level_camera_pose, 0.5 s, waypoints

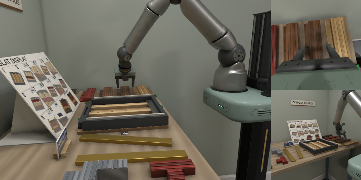R -66 243 1142, -5 83 55, 100 0 8, 74. Base. Camera 1150, -1 23 97, 100 3 0
R484561535495583555600500508074 B500500500

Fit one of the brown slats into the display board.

R484569535
